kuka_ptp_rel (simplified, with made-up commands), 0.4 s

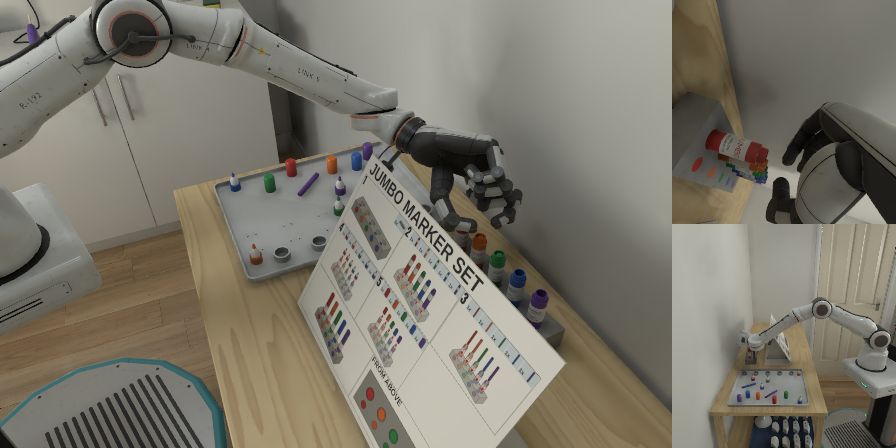R joints 20 57 69 -111 66 31, 701 -498 135, -44 -81 -39, 87 -50 4, 9, tips 24 45 155, 25 88 156, 9 62 105, -14 57 94, -30 56 84. Torso joints 496. Base. Camera 130 -900 715, 44 63 -64, 79 -61 -6

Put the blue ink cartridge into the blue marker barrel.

PTP_REL {A1 -2.27, A2 -0.92, A3 -4.80, A4 15.57, A5 3.07, A6 -0.85}
GRIP(8.3)
